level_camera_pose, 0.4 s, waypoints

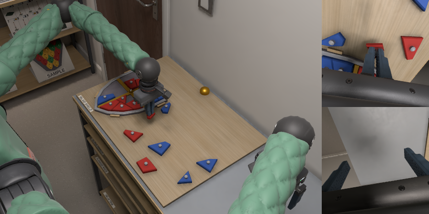R 286 812 522, 0 100 0, -59 0 81, 110. L -55 1000 995, 0 100 0, -77 0 -64, 6. Base. Camera 1084, -1 70 71, 100 1 0
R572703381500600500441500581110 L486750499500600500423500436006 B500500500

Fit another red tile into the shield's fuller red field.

L480750507500600500401500489000
